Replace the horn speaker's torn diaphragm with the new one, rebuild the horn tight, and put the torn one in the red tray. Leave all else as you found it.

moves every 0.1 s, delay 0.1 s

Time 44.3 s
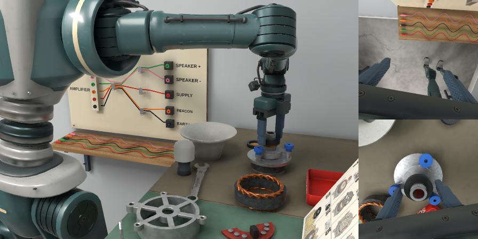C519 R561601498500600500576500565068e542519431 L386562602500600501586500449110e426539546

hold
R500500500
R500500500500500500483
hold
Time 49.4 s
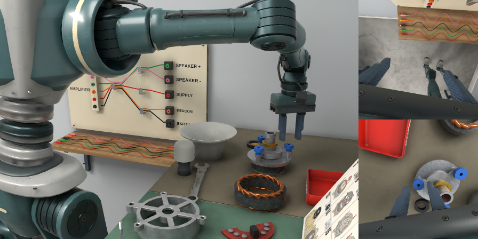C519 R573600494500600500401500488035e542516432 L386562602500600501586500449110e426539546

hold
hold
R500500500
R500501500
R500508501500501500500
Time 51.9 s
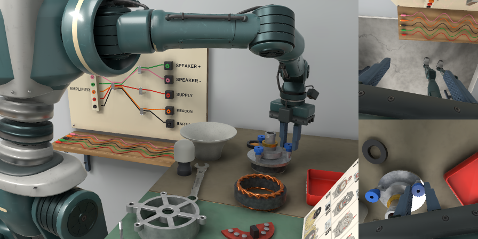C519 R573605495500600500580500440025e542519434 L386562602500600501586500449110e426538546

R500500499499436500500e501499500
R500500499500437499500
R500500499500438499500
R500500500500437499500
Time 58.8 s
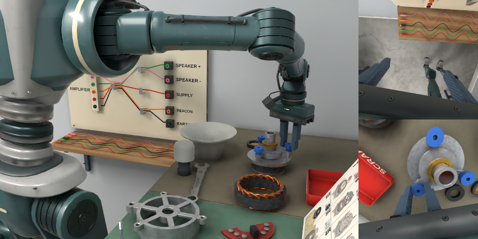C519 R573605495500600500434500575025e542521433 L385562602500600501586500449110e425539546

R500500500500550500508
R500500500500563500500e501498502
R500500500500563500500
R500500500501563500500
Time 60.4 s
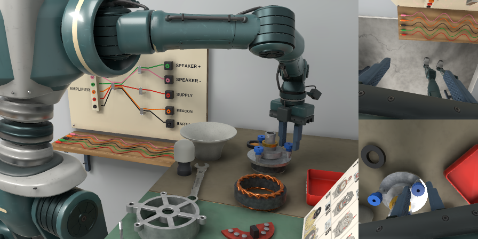C519 R573605494500600500557500418033e542519433 L386562602500600501586500449110e425539546

R500500500501564500500
R500500499500564500500e500497501 Le500500501
R500500500500563501500
R500500501501563500500
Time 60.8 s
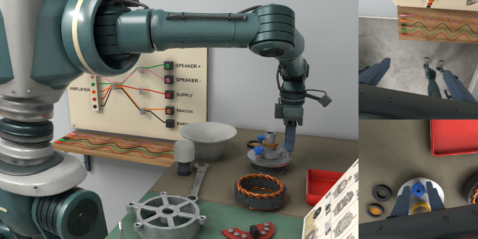C519 R573605494500600500471500404033e542519434 L385562602500600501586500449110e426539546

R500500500500563500500
R500500499500563500500e500497501 Le500500500
R500500500501554500488
R500500500500513500500
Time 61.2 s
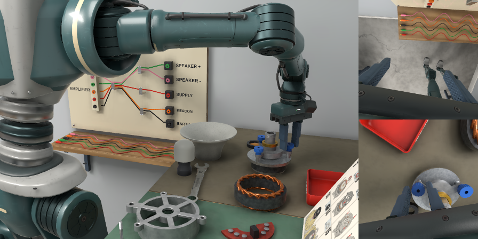C519 R573605495500600500407500463033e542518434 L386562602500600501586500449110e426539546

R500500500500467500500
R500500500499442500500
R500500500499437500500e499499500
R500500500499437500494
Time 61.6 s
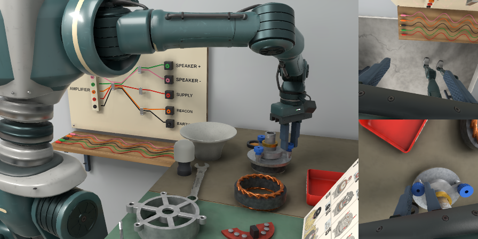C519 R573605495500600500417500444025e542518434 L386562602500600501586500449110e426539546

R500500500500438500500
R501500500499437500500
R501500500499436500500
R501500500499436500500e500500499
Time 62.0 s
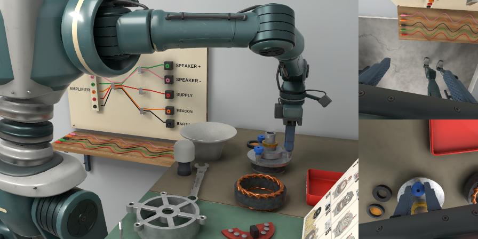C519 R573605495500600500492500400025e542519434 L385562602500600501586500449110e426539546

R501500500500437500500
R501500500500436500500
R500500500500436499500e501499500
R500500500500437499500
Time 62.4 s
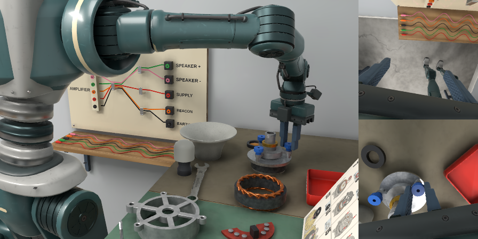C519 R573605495500600500574500432025e542520433 L385562602500600501586500449110e426538546

R500500500499437500500
R500500500499437500500
R500500500500436499500
R500500500500437500500
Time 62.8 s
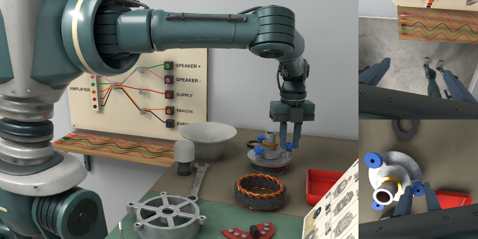C519 R573605495500600500599500515025e542520433 L386562602500600501586500449110e426538546

R500500500500437500500e501499501
R500500500500436500500
R500500500499437499500
R500500500499437499500
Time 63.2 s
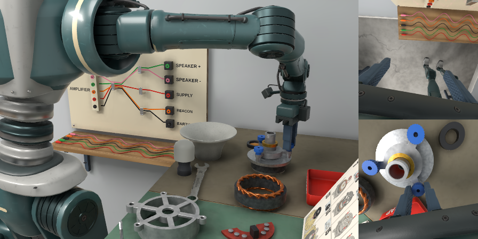C519 R573605495500600500550500587025e542520433 L386562602500600501586500449110e426538546

R500500500499437500500
R500500500499437500500e501498501
R500500500499441500500
R500500500499462500500
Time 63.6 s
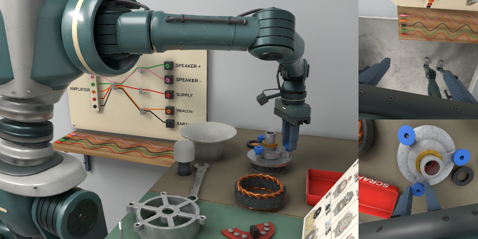C519 R573605495500600500463500593025e542520433 L386562602500600501586500449110e426539546

hold
R500500500500497500500
hold
hold
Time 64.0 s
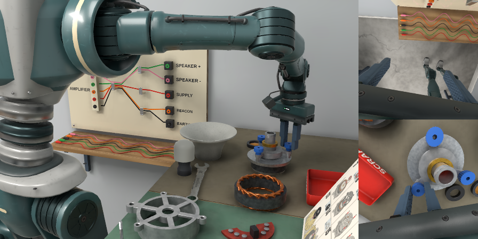C519 R573605495500600500434499575025e542520433 L386562602500600501586500449110e426539546

R500500500500525500510
R500500500500550500508
R500500500500562500500
R500500499500563500500e501498501
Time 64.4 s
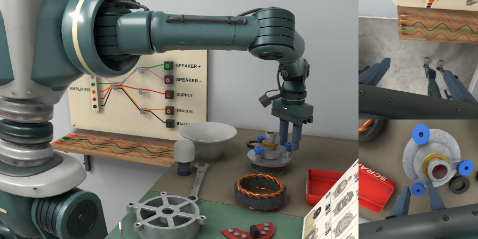C519 R573605495500600500462500592033e542520433 L385562602500600501586500449110e426539546

R500500499500563500500
R500500500501564500500
R500500501501563500500
R500500500500564500500e501498501
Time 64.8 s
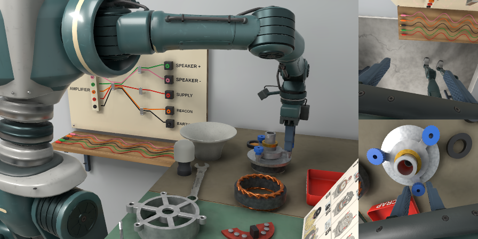C519 R573605495500600500549500587033e542520433 L385562602500600501586500449110e426539546

R500500500500562500500
R500500500500563500500
R500500500501564500500
R500500500501563500500e501497500
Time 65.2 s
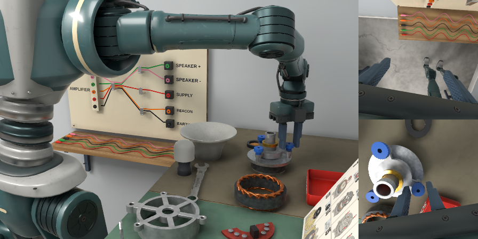C519 R573605495500600500599500516033e542520433 L385562602500600501586500449110e426539546

R500500500500562500500
R500499501500563500500
R500500500500564500500
R500500500501563500500e500497500 Le500500501
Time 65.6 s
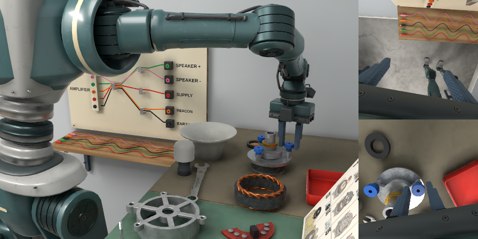C519 R573605495500600500574500433033e542519434 L385562602500600501586500449110e426538546

R500500500501562500500
R500500500500563500500
R500500499500563500500
R500500500500564500500
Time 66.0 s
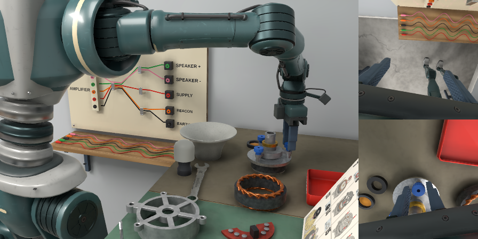C519 R573605495500600500494500400033e542519434 L385562602500600501586500449110e426539546

R500500500501564500500e499497500
R500500500501563500500
R500500500500564500500
R500500500500555501488
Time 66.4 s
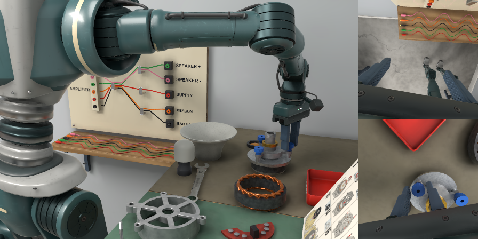C519 R573605495500600500418500443033e542518434 L386562602500600501586500449110e426538546

R500500500500513500500
R500500500500467500500e499498500
R500500500500442500500
R500500500500437500500
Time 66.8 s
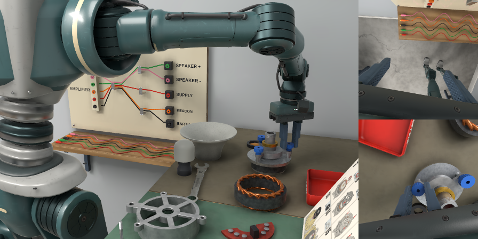C519 R573605495500600500407500464025e542518434 L386562602500600501586500449110e426538546

R500500500500437500494
R500500500499437500500
R500500500499437499500e499499500
R500500500500436499500
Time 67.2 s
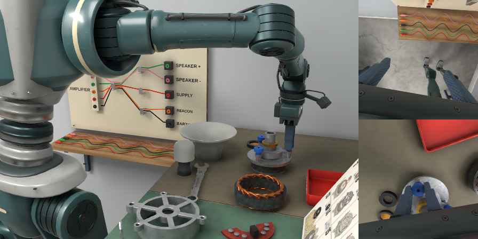C519 R573605495500600500470500405024e542519434 L386562602500600501586500449110e426538546

R500500500499437500500
R500500500499437500500
R500500500499436500500
R500500500500437499500e501500500
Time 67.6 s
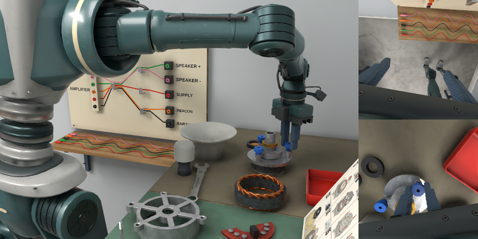C519 R573605495500600500556500417024e542519433 L385562602500600501586500449110e426538546

R500500500500437499500
R500500500499437499500
R500500500499437499500
R500500500500436499500e501500500
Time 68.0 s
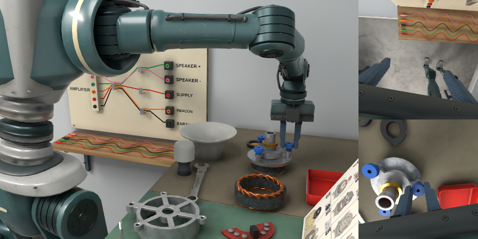C519 R573605495500600500600500492024e542520433 L386562602500600501586500449110e426538546

R500500500500436500500
R500500500499437500500
R500500500500437500500
R500500500500437500500
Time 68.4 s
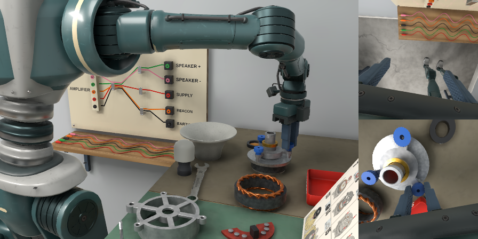C519 R573605495500600500568500574024e542520433 L386562602500600501586500449110e426538546

R500500500499437499500e501499501
R500500500500437499500
R500500500499437500500
R500500500499441500500
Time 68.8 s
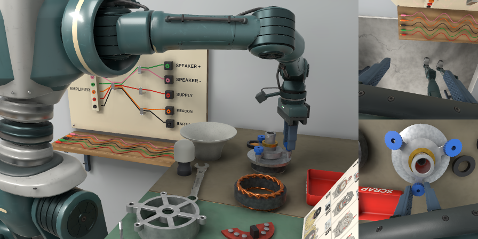C519 R573605495500600501485499599024e542520433 L386562602500600501586500449110e426538546

R500500500500462500500
R500500500500485500500
hold
hold
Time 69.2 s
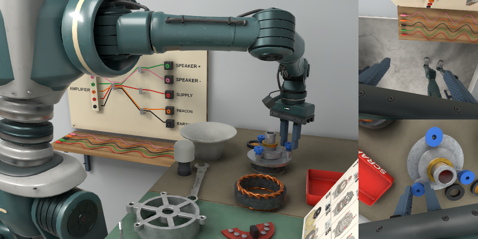C519 R573605495500600500434499575024e542521433 L386562602500600501586500449110e426538546

R500500500500525500510e501497502
R500500500500550500509
R500500500500562500500
R500500500500562500500
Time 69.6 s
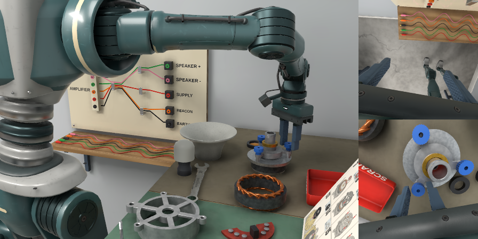C519 R573605495500600500462500593033e542520433 L385562602500600501586500449110e426538546

R500500500500562500500e501498501
R500500500500563500500
R500500500500564500500
R500500500501563500500
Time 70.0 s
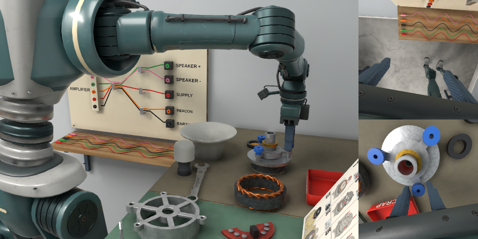C519 R573605495500600500548500588033e542520433 L386562602500600501586500449110e426538546

R500500500501562500500e501497499
R500500500500562500500
R500499500500563500500
R500500500500563500500
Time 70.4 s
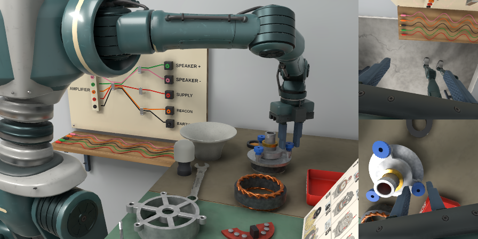C519 R573605495500600500598500518033e542519433 L386562602500600501586500449110e426538546

R500500500501563500500
R500500500501563500500e500497501 Le500501500
R500500500500562500500
R500500501500562500500
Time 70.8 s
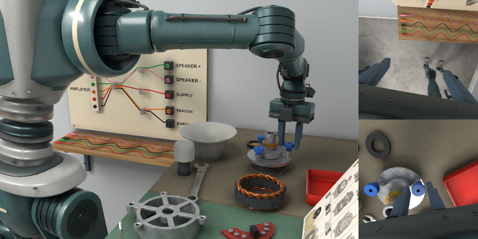C519 R573605494500600500575500434033e542519433 L386562602500600501586500449110e426538546

R500500500500563500500
R500500499501562500500
R500500499501562500500e500497501 Le500499500
R500500500500563500500
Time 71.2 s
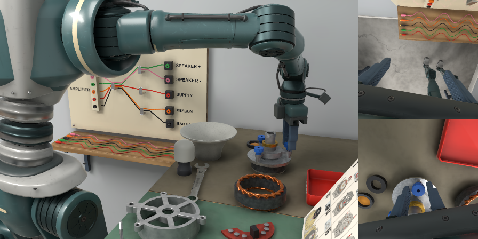C519 R573605495500600500497500400033e542519433 L386562602500600501586500449110e426539546

R500500501500563500500
R500500500500563500500
R501500499501562500500
R500500500501554500487e500497501 Le500500500
